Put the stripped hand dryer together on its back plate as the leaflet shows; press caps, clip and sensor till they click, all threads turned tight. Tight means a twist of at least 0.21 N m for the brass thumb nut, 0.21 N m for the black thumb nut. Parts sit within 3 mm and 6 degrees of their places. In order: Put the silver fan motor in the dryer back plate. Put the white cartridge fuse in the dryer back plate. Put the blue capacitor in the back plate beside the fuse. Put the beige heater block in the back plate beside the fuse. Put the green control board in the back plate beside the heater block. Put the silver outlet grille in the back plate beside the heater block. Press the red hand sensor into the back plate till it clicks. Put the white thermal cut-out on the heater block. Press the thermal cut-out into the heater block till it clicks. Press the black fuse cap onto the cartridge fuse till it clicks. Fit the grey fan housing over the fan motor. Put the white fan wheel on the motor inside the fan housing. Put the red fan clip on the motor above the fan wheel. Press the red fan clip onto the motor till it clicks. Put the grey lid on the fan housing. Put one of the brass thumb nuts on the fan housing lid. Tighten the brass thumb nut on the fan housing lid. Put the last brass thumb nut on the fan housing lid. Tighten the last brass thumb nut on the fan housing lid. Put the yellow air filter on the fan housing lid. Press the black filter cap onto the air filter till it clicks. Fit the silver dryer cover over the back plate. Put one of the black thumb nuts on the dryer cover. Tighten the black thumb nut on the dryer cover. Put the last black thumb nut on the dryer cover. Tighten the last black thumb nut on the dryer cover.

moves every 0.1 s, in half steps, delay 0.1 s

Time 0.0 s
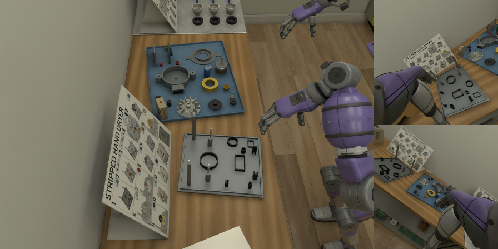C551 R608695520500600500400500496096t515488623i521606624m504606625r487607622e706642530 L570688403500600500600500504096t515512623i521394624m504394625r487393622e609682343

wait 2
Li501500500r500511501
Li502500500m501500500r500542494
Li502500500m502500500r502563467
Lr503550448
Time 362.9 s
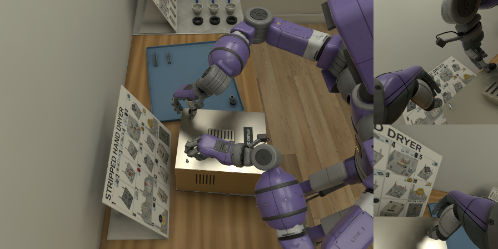C551 R497714438502600500419501559034t516522624i523570625m506571625r490540566e558662487 L505702386446582519577557473012t515467625i523440626m506440625r490460566e575704303

R538500497t498499500
R534502521
R521502525t498499500
hold
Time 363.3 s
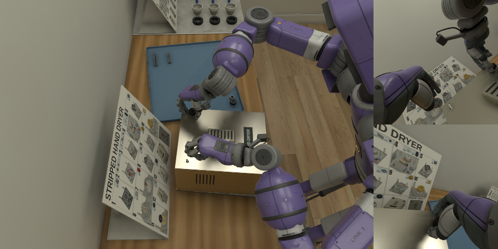C551 R503714436501600500419501559033t516523625i523570625m506571625r490540566e560662489 L506702386446582519577557473012t515467625i523440626m506440625r490460566e575704303

hold
hold
hold
hold
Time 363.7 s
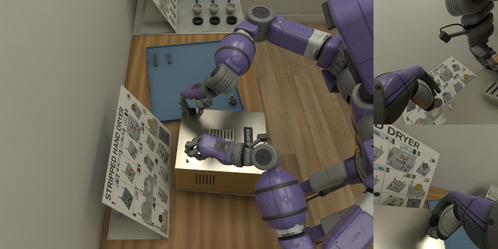C551 R504714439501600500419501559033t515523624i523570625m506571625r490540566e561662491 L506702386446582519577557473012t515467625i523440626m506440625r490460566e575704303

R510498515
R515496528
R501496535
R481498526
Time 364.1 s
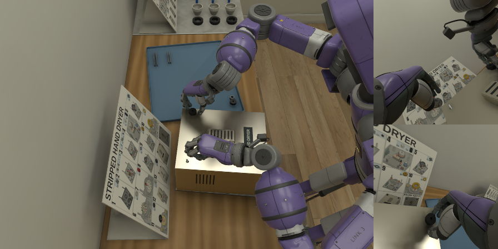C551 R506714442501600500419501559033t515523624i523570625m506571625r490540566e562662493 L506702386446582519577557473012t515467625i523440626m506440625r490460566e575704303

R478502500e492496491
R486502474e481490474
R485500462e475492464
R474496462t506501500e476498466
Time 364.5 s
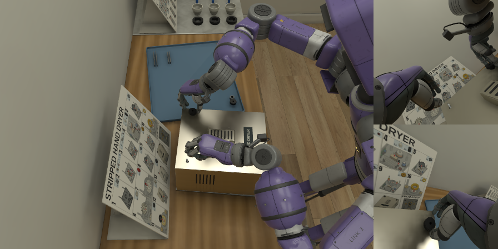C551 R503714442502600500419501559035t510520624i523570625m506571625r490540566e562662493 L506701386446582519577558473012t515467625i523440626m506440625r490460566e574705303

R466504476t508505500e478506469
R470498486t507507499
R506498468t503506499
R545500448t499501500
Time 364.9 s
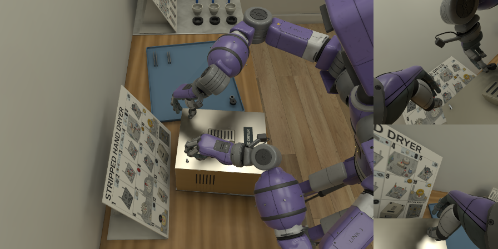C551 R497713437501600500419501559033t517523624i523570625m506571625r490540566e558661487 L505702386446582519577557473012t515467625i523440626m506440625r490460566e574704303

R545500474
R526500519t498499500
R524502553t499499500
R538504564m499497500e539496554
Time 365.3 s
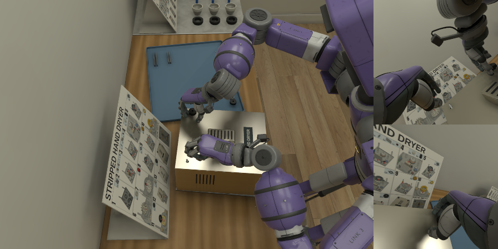C551 R504713434500600500419501559034t516523624i523570625m507575626r490540566e558662487 L505702386446582519577557473012t515467625i523440626m506440625r490460566e574704303

R547502544m499494499
R537502524m500497500
R488504519m501500500
R440500524m500501500
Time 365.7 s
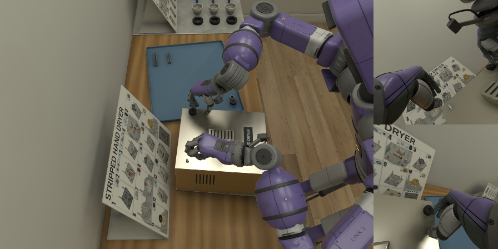C551 R512714442501600500419501559033t515523624i523571625m506570625r490540566e564662496 L506702386446582519577557473012t515467625i523440626m506440625r490460566e575704303

R443500503m500501500
R471500476
R483498461
R474500462t506502500
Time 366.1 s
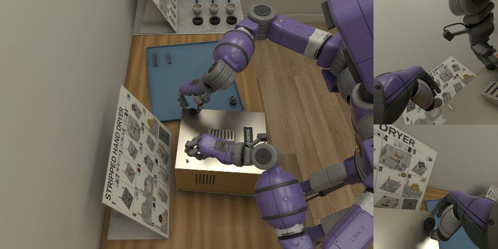C551 R503714442502600500419502559035t510521624i523570625m506571625r490540566e562662493 L506702387446582519577557473012t515467625i523440626m506440625r490460566e575704303

R465500475t507504500
R470500486t506506500e485492476
R507500470t502504500
R544500451t499501500
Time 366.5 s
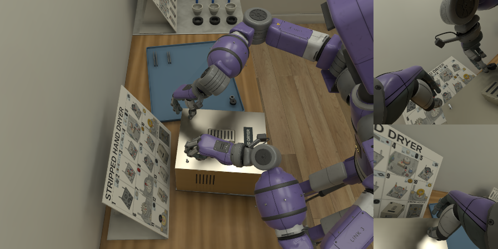C551 R497714437501600500419501559032t517523624i523570625m506571625r490540566e558662487 L505702386446582519577557473012t515467625i523440626m506440625r490460566e575704303

R547498473t498499500
R528500518
R524500553
R538502564
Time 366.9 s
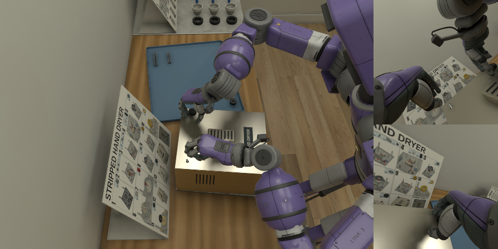C551 R504714432500600500419501558034t515523624i523570625m507573626r490540566e558662486 L506702386446582519577557473012t515467625i523440626m506440625r490460566e575704303

R545502545m499494499
R537502524
R487502520i499495499m500499500e506492506
R440502524m500501500
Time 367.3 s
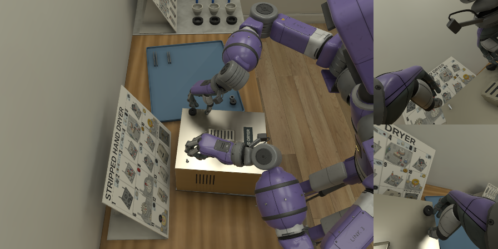C551 R512714442501600499419501559033t515523624i524571625m506570625r490540566e564663496 L506702386446582519577557473012t515467625i523440626m506440625r490460566e575704303

R444500505
R473500477i500501500
R483498461
R474500462t505502500
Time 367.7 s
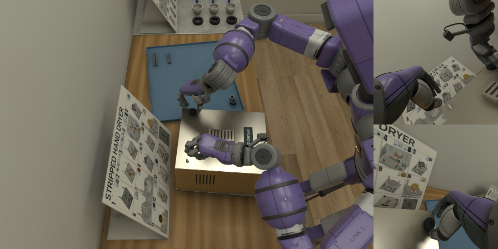C551 R503714442502600500419501559035t510521624i523570625m506571625r490540566e562662493 L506702387446582519577557473012t515467625i523440626m506440625r490460566e575704303

R465500475t507504500
R469500484
R507500470t503505499
R544500451t499501500
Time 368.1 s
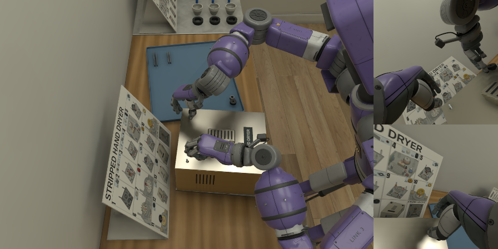C551 R497714437501600500419501559034t516522624i523571625m506571625r490540566e558662487 L505702386446582519577557473012t515467625i523440626m506440625r490460566e575704303

R546500476e500494500
R526502519t498499500
R524502553
R537502562
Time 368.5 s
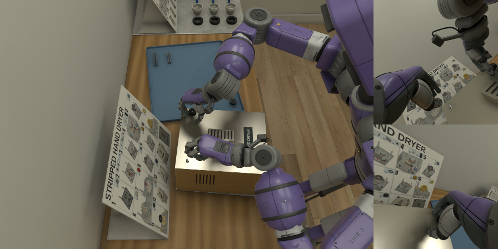C551 R504714434500600500419501558035t515523624i523571625m508575626r490540566e558662487 L505702386446582519577557473012t515467625i523440626m506440625r490460566e574704303

R545500545m498494499
R537500524
R487500520i500496500m500499500
R440502524i500497500e496494493
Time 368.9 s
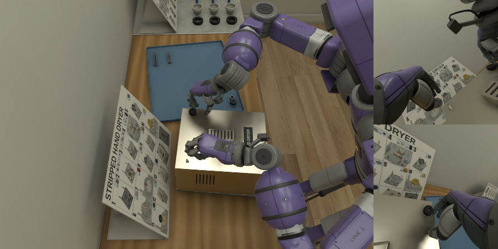C551 R512714442501600499419501559033t515523624i523572625m506570625r490540566e564662496 L506702386446582519577557473012t515467625i523440626m506440625r490460566e574704303

R444502505i500499500m501501500e484492479
R471500476m500501500e478498473
R483500461i500501500e475506468
R474498462t505501500e476502466
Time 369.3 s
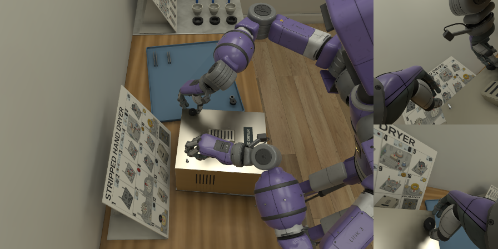C551 R503714442502600500419501559034t510521624i523570625m506571625r490540566e562662493 L506702386446582519577557473012t515467625i523440626m506440625r490460566e574704303

R465500475t508503500e480496468
R466502488t508506500
R497502488t504505500
R528498480t500502500
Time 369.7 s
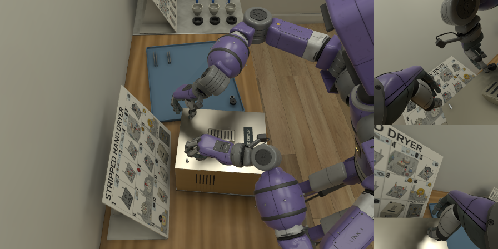C551 R497714437501600500419501559033t517523624i523571625m506571625r490540566e558662487 L505702386446582519577557473012t515467625i523440626m506440625r490460566e574704303

R540500496t498500500
R536500520
R522502524t498499500
R507500512t499499500
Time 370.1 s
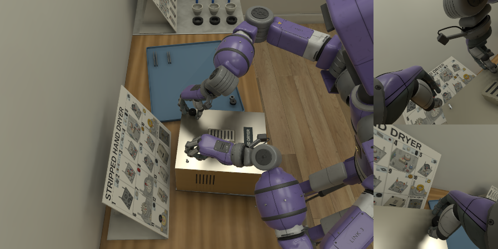C551 R504714438501600500419501559032t516524624i523571625m506571625r490540566e559662489 L506702386446582519577557473012t515467625i523440626m506440625r490460566e574704303

R501500502
hold
hold
hold
hold
